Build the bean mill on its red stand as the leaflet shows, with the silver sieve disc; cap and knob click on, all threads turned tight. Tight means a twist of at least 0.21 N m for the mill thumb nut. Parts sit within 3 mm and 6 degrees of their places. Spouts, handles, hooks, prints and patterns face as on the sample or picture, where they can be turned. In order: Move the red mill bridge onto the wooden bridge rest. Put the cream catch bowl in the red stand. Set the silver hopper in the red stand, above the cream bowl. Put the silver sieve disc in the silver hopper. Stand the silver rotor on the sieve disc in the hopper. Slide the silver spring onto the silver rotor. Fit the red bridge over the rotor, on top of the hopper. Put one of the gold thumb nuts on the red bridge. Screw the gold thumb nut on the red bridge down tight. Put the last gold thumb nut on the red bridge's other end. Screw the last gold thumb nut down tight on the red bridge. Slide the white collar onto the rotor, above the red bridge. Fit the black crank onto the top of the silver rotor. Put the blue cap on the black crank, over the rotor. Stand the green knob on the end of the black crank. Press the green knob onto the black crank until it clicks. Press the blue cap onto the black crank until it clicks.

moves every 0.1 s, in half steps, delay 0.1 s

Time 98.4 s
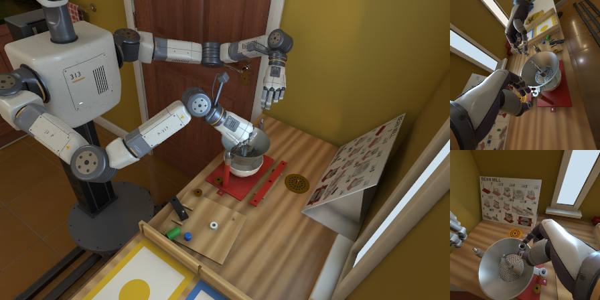C543 R528650435535579550582500442005t515533624i516560626m507545563r490543556l478541551e423649392 L547653478500600492517508598017t515469625i524438625m507437625r490460566l478461560e496642547

R503498543500498500500e511464505
R503510518e501480496
R502508507e499488496
Re499490496
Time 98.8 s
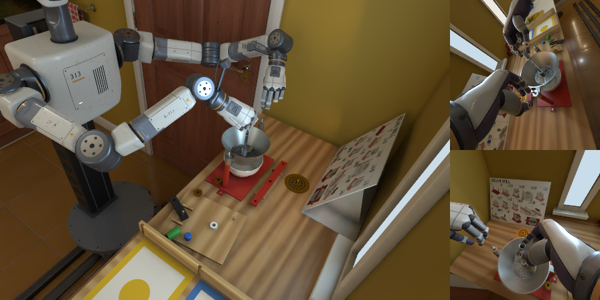C543 R529648446535579551583500444005t515533624i516560626m507545563r490543556l478541551e426640394 L547653478500600491517508598017t515469625i524438625m507437625r490460566l478461560e496642547

R499500502
hold
hold
hold
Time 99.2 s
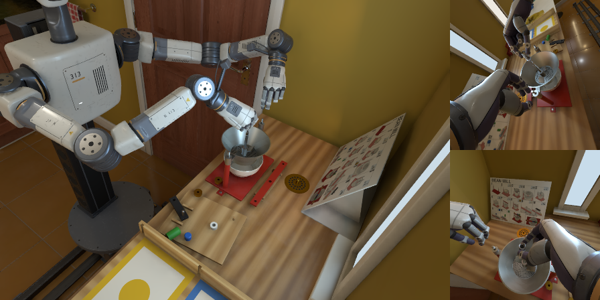C543 R529648446535579551583500444005t515533624i516560626m507545563r490543556l478541551e426639393 L547653478500600491517508598017t515469625i524438625m507437625r490460566l478461560e496642547

R500506500
R500512500e496496492
R500514500e497490491
R501510498e495490490
Re497494495
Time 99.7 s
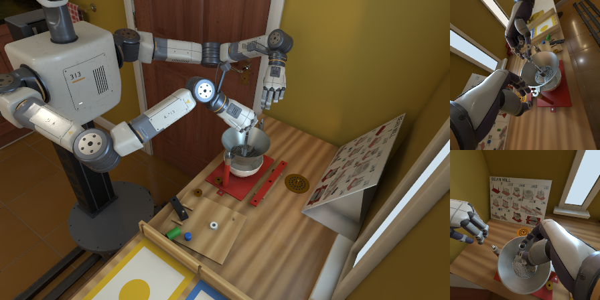C543 R529650446535579551583500444005t515533624i516560626m507545563r490543556l478541551e425638392 L547653478500600491517508598017t515469625i524438625m507437625r490460566l478461560e496642547

hold
hold
hold
R500518500
R500536500499500497500
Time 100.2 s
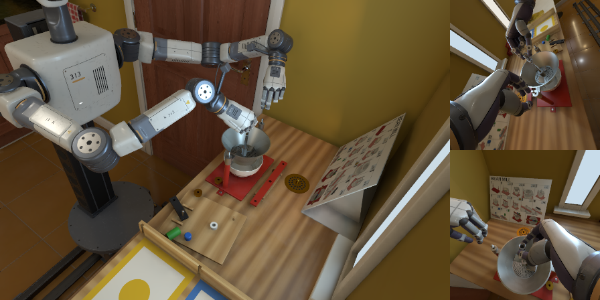C543 R529651446535579551583500444005t515533624i516560626m507545563r490543556l478541551e425638392 L547653478500600491517508598017t515469625i524438625m507437625r490460566l478461560e496642547

R500546500
R500546500
R499544502
R499546502
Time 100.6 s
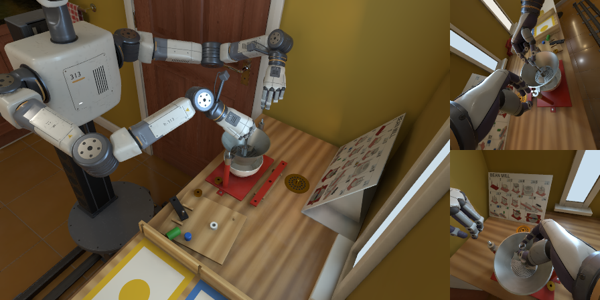C543 R529658446535579550583499444005t515533624i516560626m507545563r490543556l478541551e424643391 L547653478500600491517508598017t515469625i524438625m507437625r490460566l478461560e496642547

R500544500
R501544498e494518498
R500536500
R500524500
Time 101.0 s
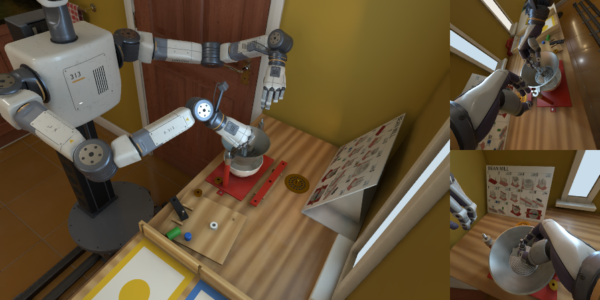C543 R529667446535579550583499444005t515533624i516560626m507545563r490543556l478541551e423647391 L547653478500600491517508598017t515469625i524438625m507437625r490460566l478461560e496642547

R500512500
R500504500
hold
hold
Rt500504499i500496499
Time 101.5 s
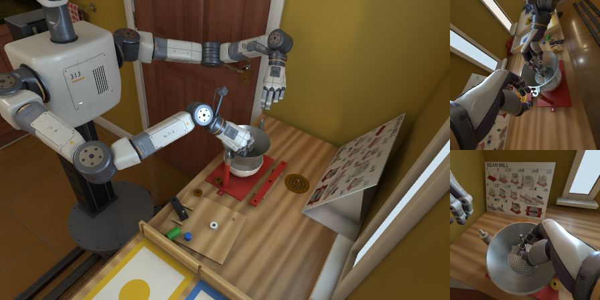C543 R529671446535579550583499444005t515533624i516560626m507545563r490543556l478541551e422649391 L547653478500600491517508598017t515469625i524438625m507437625r490460566l478461560e496642547

R500498500t499500500i500499500
Rt500498500i500502500
Rt500496500i500504500
Rt500495500i499506500m500500502r500499502l500499501
Rm500498506r500497503l500499504
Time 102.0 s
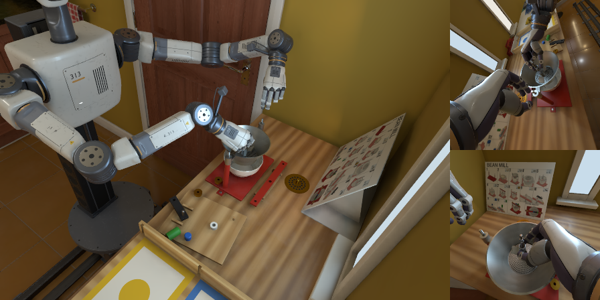C543 R529671446535579550583499444010t515530624i515563626m507545563r490542556l478541551e422649391 L547653478500600491517508598017t515469625i524438625m507437625r490460566l478461560e496642547

Rt500498500i500502500m500499504r500498506l500499503
Rm500499507r500499504l501499505
Rr500500503l501499504 Lt500501500i500497501
Rm499500505r500500502l501499504 Lt500510502i499487503m499506496
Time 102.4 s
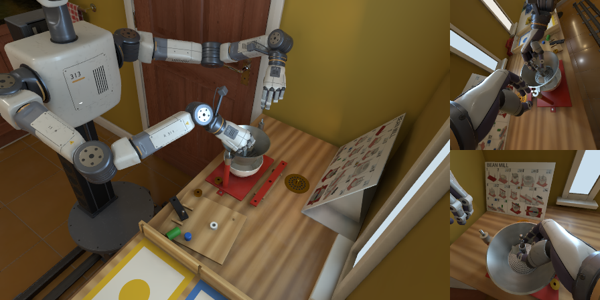C543 R529670446535579550583499444014t515527624i515567626m507543571r490540562l479539557e422649391 L547653478500600491517508598017t515469625i524437626m507437625r490460566l478461560e496642547

Rr500500502l500500502 Lt500525502i498472502m499518477
Rm500500502r500500502 Lt500536499i494465498m499517462
Rr500500502l500500501 Lt501532497i495471496m501509461
Rr500500502 Li494484496m501503476
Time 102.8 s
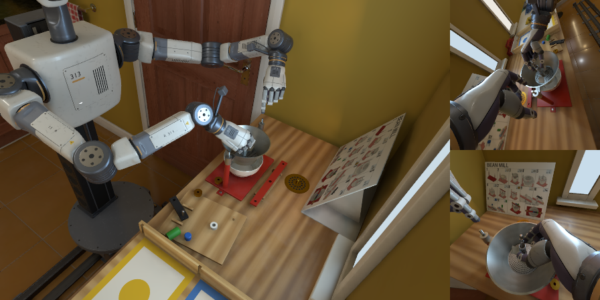C543 R529670446535579550583499444014t515527624i515567626m506543573r490540564l478539559e422649391 L547653478500600491517508598054t515499626i520404627m506456593r490460566l478461560e496642547

Lt500509498
Lm500500494
hold
R496490492 L506510495499492504500t500484502i500511502m500499498
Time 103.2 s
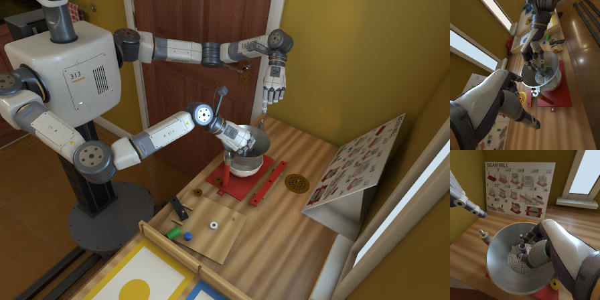C543 R529670446535579550583499444014t515527624i515567626m507543574r490540566l478539560e422649391 L547653478500600491517508598072t515512623i515394624m506456574r490460566l478461560e496642547

R489470482 L519526487497478510500
R491456455t500494500i500506499 L529540480498466514500t500486501i500513501
R504456428 L535546475497462516500t500491500i500511500
R517470405 L535548475497462516500t500491499i499510499
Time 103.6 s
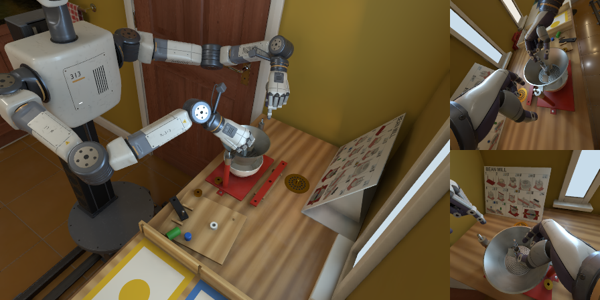C543 R528664440536579550583499444018t515524624i515570625m507543574r490540566l478539560e421647388 L551658475494599490500510599048t515496625i516409626m506456574r490460566l478461560e496644546

R525490393e486484472 L535548475495462515500t500490500i500510500
R521520393499500502500e481496473 L534546477496462513500t500490500i500511500
R510550400 L534546477496462513500t500497500i500505500
R504578413497500501500 L534546477498462514500t501481496i502520496m500500498r500500498l500500498
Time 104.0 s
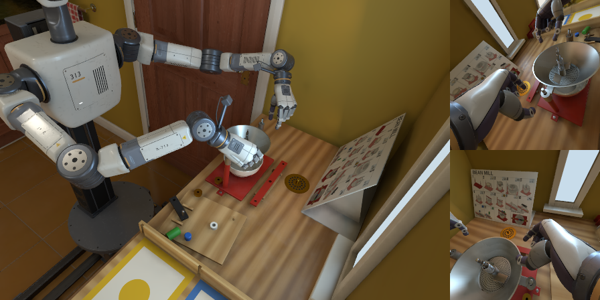C543 R531664420535579550583499444022t515521624i515573625m507543574r490540566l478539560e418644382 L558668470487598485473511596030t515484625i515422626m506456574r490460566l478461560e496648543

R507596425 L532548477497462516500t500498500i500504500m500501500r499500500l501500500
R512600435499500502500 L532548477495462515500t500501500r500500501
R513602439499500504500 L534546479496462513500t500505501m500500501r500500501l500500501
R514592456 L534546479496462513500t500501500
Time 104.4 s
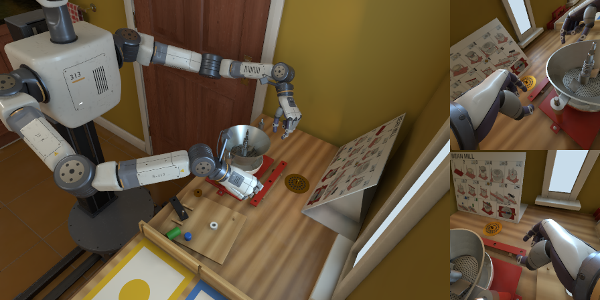C543 R533683404534580550583500444022t515521624i515573625m507543574r490540566l478539560e414652381 L564677465481596478448509585022t515480624i516428625m506457574r490460566l479461559e495651539

R514574481e509518524 L534546479497462516500
R515546500 L532546477497462516500
R509526505 L532548477498462514500
R503514503 L524550478496468511500
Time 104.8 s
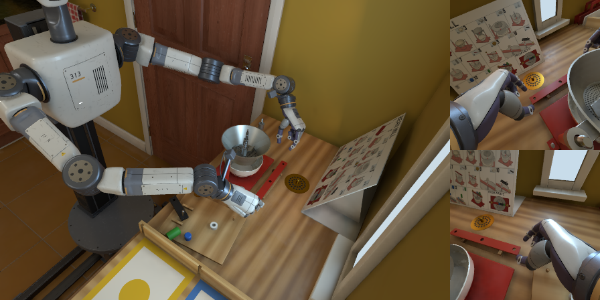C543 R535696401533581549583501444022t515521624i515573625m507544574r490540566l478539560e416656385 L571686460477593471426503567023t515480624i515427626m506457574r490460566l478461560e495653534

L511550478498480508500
L503542482499488504500
L499526489
L499512496
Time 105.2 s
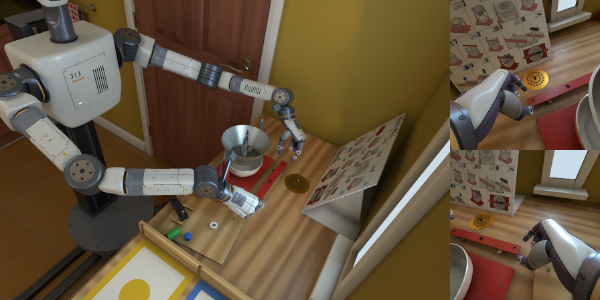C543 R536698401533581549583500444022t515521624i515573625m507543574r490540566l478539560e416657386 L573696456477591466417500556023t515480624i515427626m506457574r490460566l478461560e495657528

L498504499500500500500
L500502500
hold
hold
R506512508 L495512494500498500500
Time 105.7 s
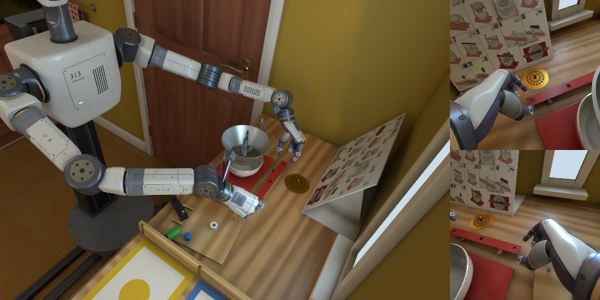C543 R536697401533581549583500444022t515521624i515573625m507543574r490540566l478539560e416656386 L573697456477591466417500556023t515480624i515427626m506457574r490460566l478461560e494657528

R512524516498500499500 L492526491
R514530521 L491534489
R512528516t500504500i499497500 L495530490t500495500i500505500
R508524513 L494524492t500496500i500504500
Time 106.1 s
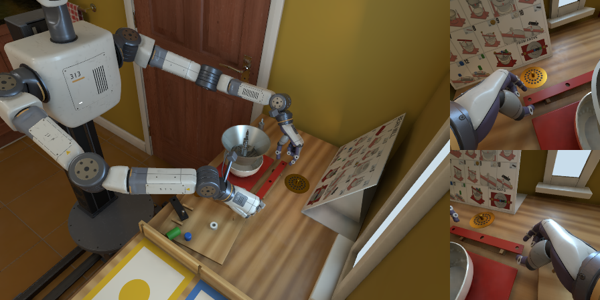C543 R537701403533581548583500444022t515521624i515573625m507543574r490540566l478539560e418658390 L572700454477591466417500556023t515480624i515427626m506457574r490460566l478461560e494659528

R505518510i500497500 L494518494t500496500i500504500
R505508506t500502500 Lt500496500i500504499
Rt501506499i501494499m500500499r500501498l500500499 L498504499t500499500i500501500
Rt500501500i500499500m499500500r500501500l501500500 Lt500497499i500505499r500500499
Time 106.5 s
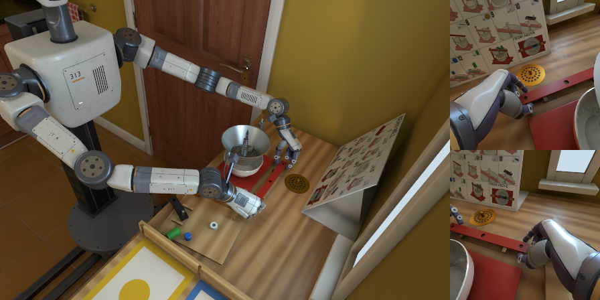C543 R539705405533581548583500444017t515525624i515570625m507543574r490540566l478539560e420659393 L571704453477591466417500556015t515475624i516432625m506457574r490460566l478461560e493661527

Rt500505499i500495499m500500499r500500499l501500499 Lt500496500i500504500r500499500
Rt501509498i501492498m500500497r500500497l501500497 Lr500499500
Rt501511497i501489497 Lt500499500i500501500
Rm500500497r500500497 Lt500495498i500506498m500500498r500500498l501500498
